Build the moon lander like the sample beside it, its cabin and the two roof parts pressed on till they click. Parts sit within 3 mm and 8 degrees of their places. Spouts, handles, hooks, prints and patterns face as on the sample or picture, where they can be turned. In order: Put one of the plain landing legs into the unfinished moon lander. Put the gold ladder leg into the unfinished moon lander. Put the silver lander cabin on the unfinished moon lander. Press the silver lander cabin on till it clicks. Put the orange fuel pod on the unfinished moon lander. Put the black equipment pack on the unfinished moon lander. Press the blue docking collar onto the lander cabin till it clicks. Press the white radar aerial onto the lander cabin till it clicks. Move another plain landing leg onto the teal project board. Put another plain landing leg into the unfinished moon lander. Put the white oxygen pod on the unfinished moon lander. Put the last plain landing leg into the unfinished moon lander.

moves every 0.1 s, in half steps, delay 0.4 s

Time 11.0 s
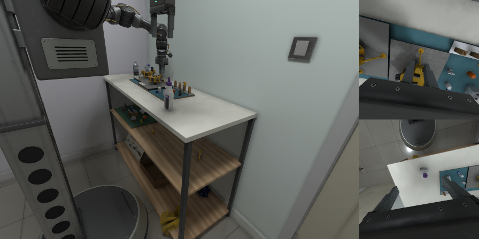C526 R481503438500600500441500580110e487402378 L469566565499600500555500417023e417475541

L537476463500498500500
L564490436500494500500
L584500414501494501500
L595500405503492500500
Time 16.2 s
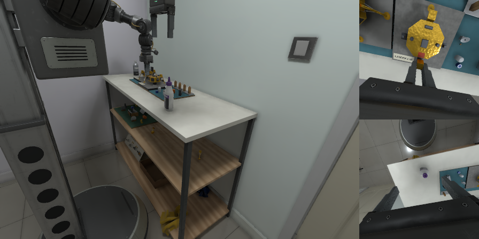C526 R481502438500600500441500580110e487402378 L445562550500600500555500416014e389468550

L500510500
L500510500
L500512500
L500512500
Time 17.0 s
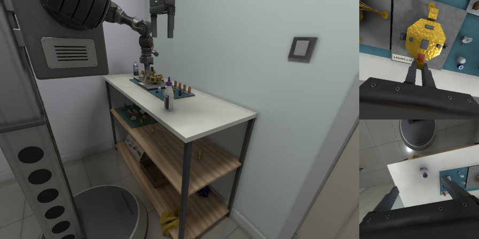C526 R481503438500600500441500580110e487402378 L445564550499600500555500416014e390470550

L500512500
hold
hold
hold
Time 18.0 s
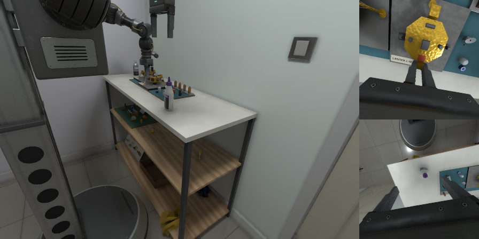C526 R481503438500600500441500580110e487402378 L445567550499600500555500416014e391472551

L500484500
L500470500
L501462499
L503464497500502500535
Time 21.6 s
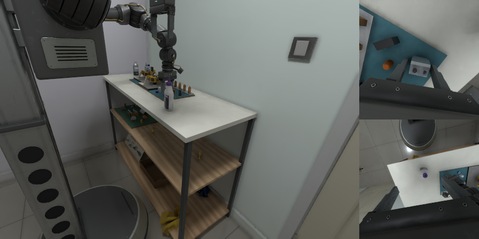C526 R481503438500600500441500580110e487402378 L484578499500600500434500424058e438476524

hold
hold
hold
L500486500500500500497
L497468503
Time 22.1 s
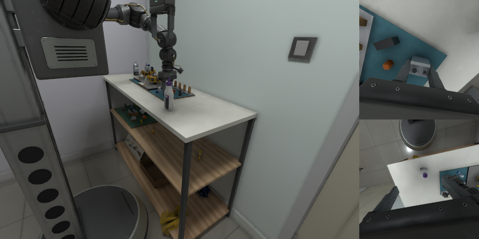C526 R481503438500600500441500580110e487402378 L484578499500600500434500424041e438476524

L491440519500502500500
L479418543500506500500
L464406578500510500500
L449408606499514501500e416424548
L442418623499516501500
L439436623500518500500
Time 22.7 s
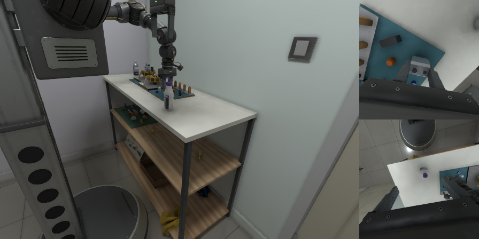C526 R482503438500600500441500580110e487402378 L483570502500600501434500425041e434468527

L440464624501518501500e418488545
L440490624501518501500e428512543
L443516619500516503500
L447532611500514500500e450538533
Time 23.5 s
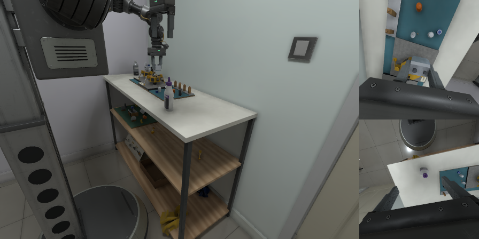C526 R481503438500600500441500580110e487402378 L461551548499600500419499442041e403459544

L501498499
hold
L500500500
L500504500
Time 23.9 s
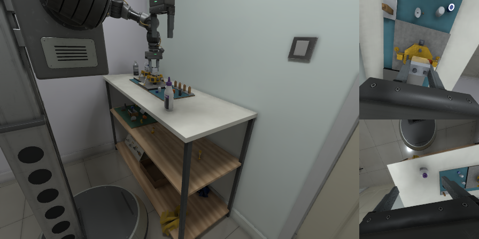C526 R481503438500600500441500580110e487402378 L456557557500600500416500445041e401463546

L500508500
L500510500
L500510500
L500508500501502499500
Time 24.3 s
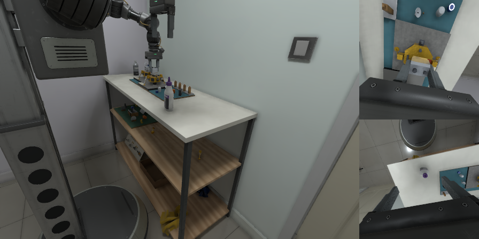C526 R481503438500600500441500580110e487402378 L456557557500600500417500445041e401463546

L500508500
L500508500
L500508500
L500506500
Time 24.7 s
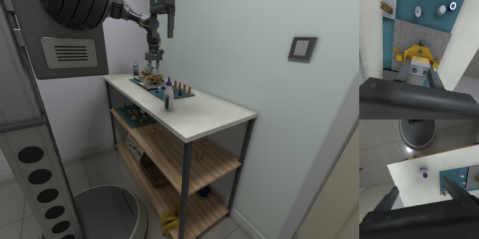C526 R481503438500600500441500580110e487402378 L456559557500600500417500445041e401465546

L500504500
hold
hold
L500504500499500501508
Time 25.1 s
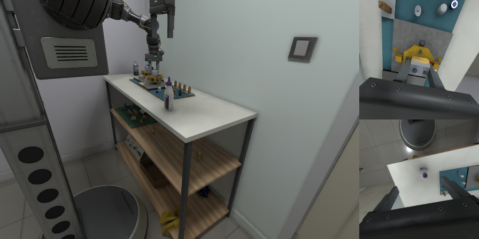C526 R481503438500600500441500580110e487402378 L456561557500600501416500446041e401466546

hold
hold
hold
L500494500
L499478499
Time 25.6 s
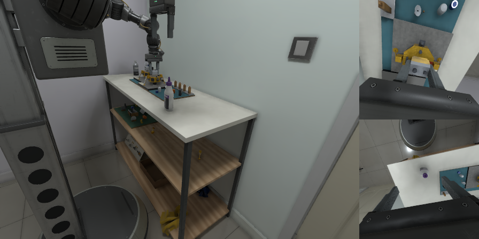C526 R481503438500600500441500580110e487402378 L456561557500600500416500446049e402466546

L499462499
L499456499
L499460499
L499476499
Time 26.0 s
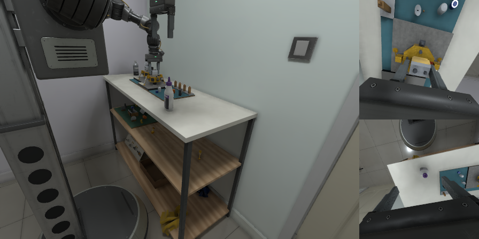C526 R481503438500600500441500580110e487402378 L456560557500600500416500446049e401465546

hold
hold
L499502501500500500463
hold
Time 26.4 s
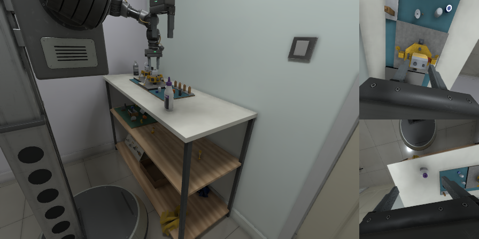C526 R481503438500600500441500580110e487402378 L456552557500600500416500446049e400461546

hold
hold
hold
hold
hold
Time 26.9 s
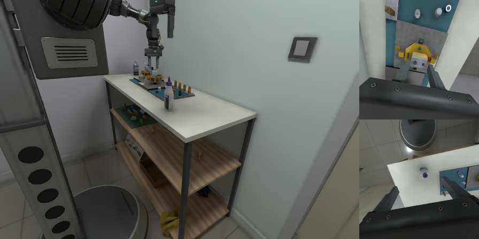C526 R481503438500600500441500580110e487402378 L456552557500600500416500446029e400461546

L501502499
L501504499
L500508500
L500512500
L500516500
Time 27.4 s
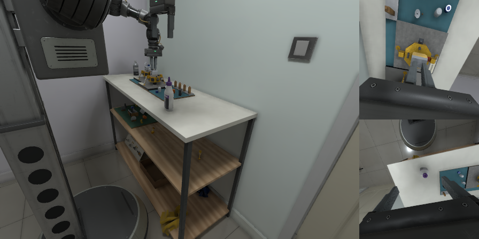C526 R481503438500600500441500580110e487402378 L456552557500600500416500446012e400461546

L500520500
L500524500
L500528500
hold
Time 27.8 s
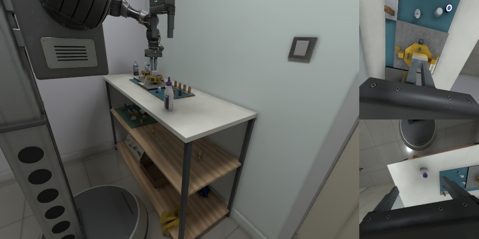C526 R481502437500600500441500580110e487402378 L456553557500600500416500446012e400462546

hold
L500512500
L501498499
L508488491
L519478479
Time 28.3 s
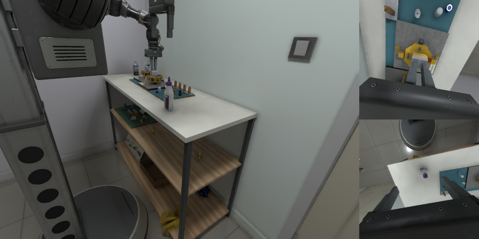C526 R481502437500600500441500580110e487402378 L456553557500600501416500446012e400462546

L540472453
L564474431501500499524
L580492416
L585516410
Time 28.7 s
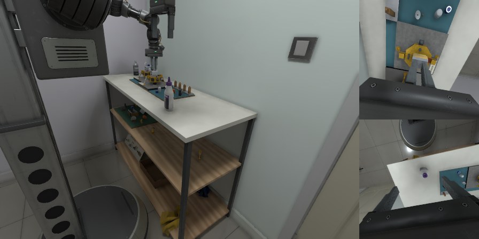C526 R481503438500600500441500580110e487402378 L458552555500600500416500446012e401460545

L587554408
L585582410
L580602413
L574598422
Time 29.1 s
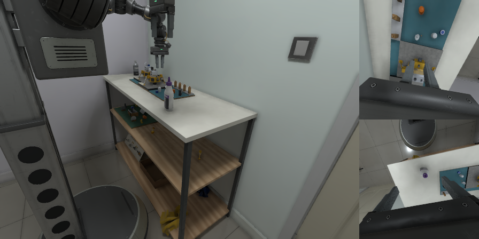C526 R481502438500600500441500580110e487402378 L472550540500600501416500446036e414460539

L554578441
L533548467
L514520488
hold
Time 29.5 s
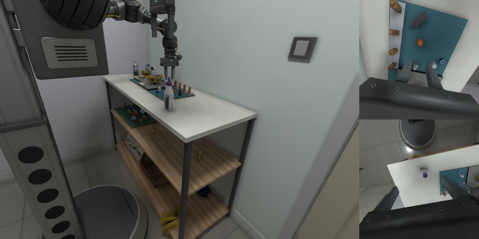C526 R481503438500600500441500580110e487402378 L489568522500600500416500446036e433473528

hold
hold
L500500500
L499502499
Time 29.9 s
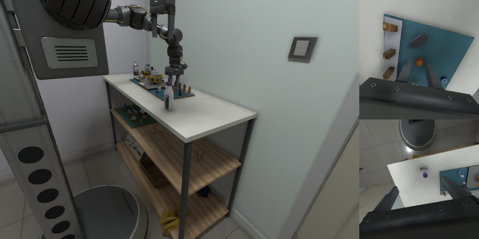C526 R481502438500600500441500580110e487402378 L493574518500600500416500446036e438478524

L497508500
L497520500
L499534501
L499536501
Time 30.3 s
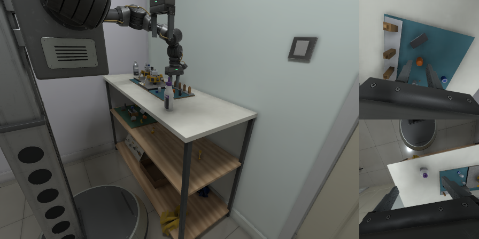C526 R481503438500600500441500580110e487402378 L493574518500600500416500446036e438478524

L499526501
L499514499500500500476
hold
L500500500
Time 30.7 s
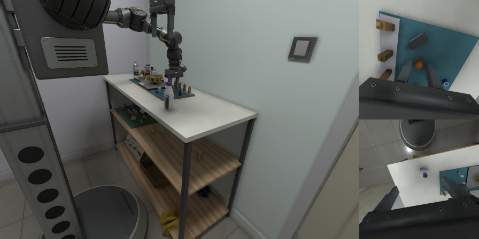C526 R481503438500600500441500580110e487402378 L493580518500600500416500446036e439482524

hold
hold
hold
L496492504
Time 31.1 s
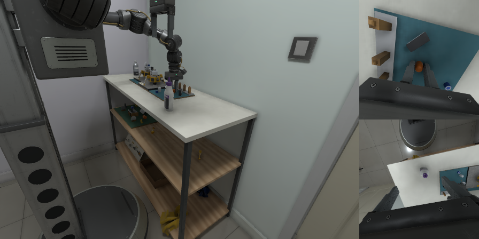C526 R481502438500600500441500580110e487402378 L493582518500600500416500446019e439483524

L488478513500500500490
L472456534
L449434559e443438548
L430416579e423428557
L419408591
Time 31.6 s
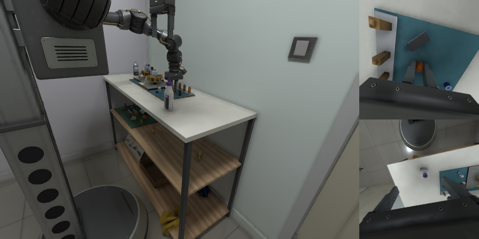C526 R481503438500600500441500580110e487402378 L492581518500600500416500446019e438482525

L418410593
L416410597
L418420596
L419436594
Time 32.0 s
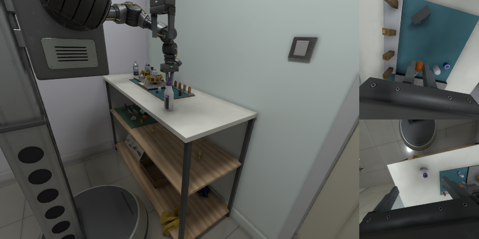C526 R481503438500600500441500580110e487402378 L481567531501600500416501446019e423469536

L423462587
L437492572
L458528549
L481558523
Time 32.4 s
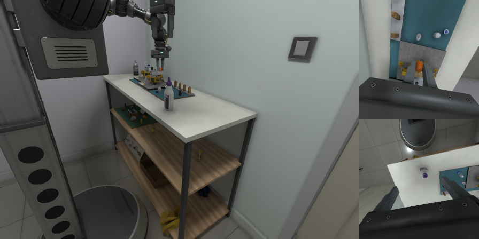C526 R481503438500600500441500580110e487402378 L465550551501600500416501446019e405459543

L493568507
L501552501
L500528500
hold
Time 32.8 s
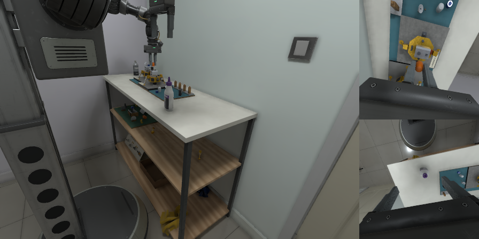C526 R481502438500600500441500580110e487402378 L453550564500600500416500446019e398461546

L499502499
hold
hold
L501500499
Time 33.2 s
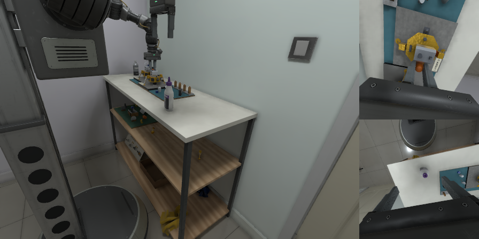C526 R481503438500600500441500580110e487402378 L453560564500600500416500446019e398466547

L501504499
L501508499
L501510499
L500512500
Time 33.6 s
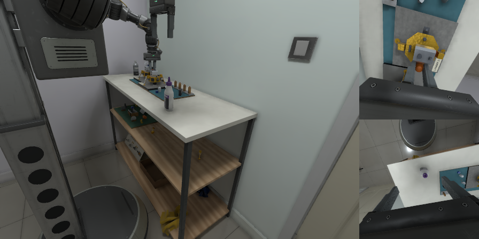C526 R481503438500600500441500580110e487402378 L453560564500600500416500446019e398466547

L500512500
L500510500e500514503
L500510500e499520504
L500510500e500514503
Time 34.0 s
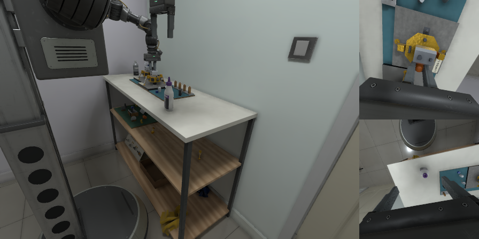C526 R481503438500600500441500580110e487402378 L453561564500600500416500446019e399467547

L500512500
L500512500
hold
hold
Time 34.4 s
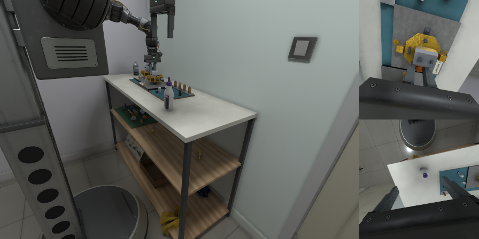C526 R481502438500600500441500580110e487402378 L453563564500600500416500446019e399470548

hold
L500504500
L500502500499500501510
L500500500499500501509
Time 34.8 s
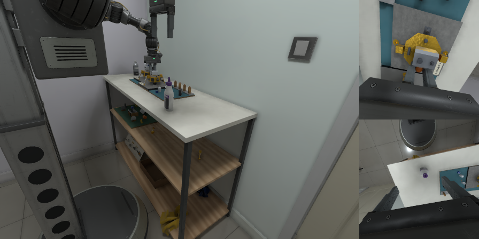C526 R481502438500600500441500580110e487402378 L453564564500600501416501446019e399470548

hold
hold
L499496499
L499488499
L500474500
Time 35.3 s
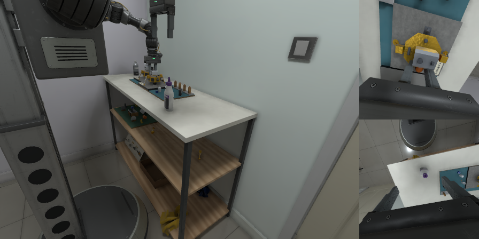C526 R481503438500600500441500580110e487402378 L453565564500600500416500445029e399470548

L501452499
L504434496500498500526
L515430484500492500500
L532438465500486500500
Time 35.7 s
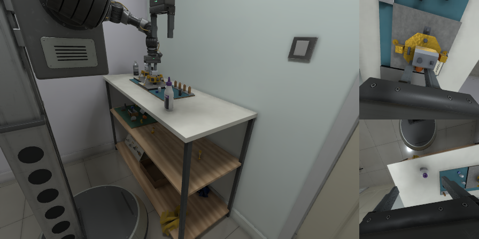C526 R481503438500600500441500580110e487402378 L453563564500600500416500446028e399469548

L558462437500476500500
L580484416500466500500
L591498401499460501500e583492460
L596502398500460500500e593490449
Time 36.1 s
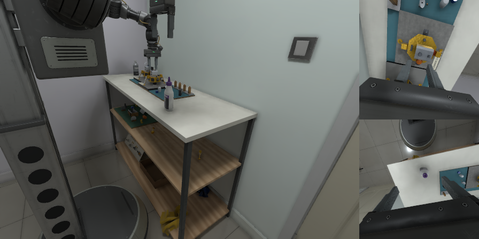C526 R481502438500600500441500580110e487402378 L455550562500600500418500443053e399461546

L593514398500460500500
L595532397500460500500
L593558398500458500500
L592576403500460500500
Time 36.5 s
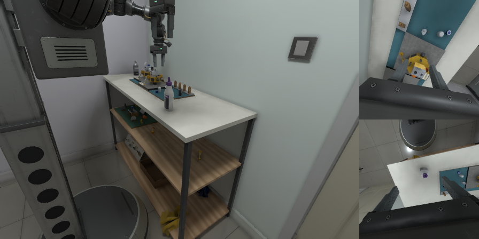C526 R481503438500600500441500580110e487402378 L471547545500600500434500425054e415460538

L591586404500460500500
L581582412501464499500
L559562435500474497500
L534538463500486497500
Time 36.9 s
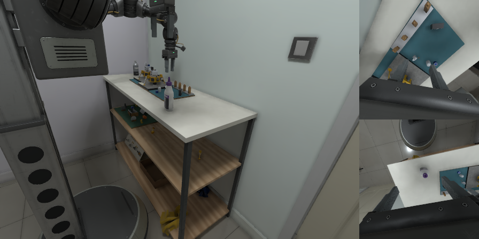C526 R481502438500600500441500580110e487402378 L490555524499600500458500409054e435469526

L514514488
hold
L500500503500500500500
hold
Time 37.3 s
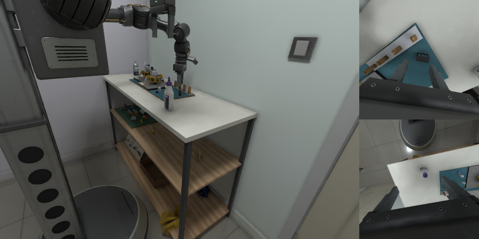C526 R482503438500600500441500580110e487402378 L505570508499600500479500402054e448480512

hold
hold
L497506500
L497516500
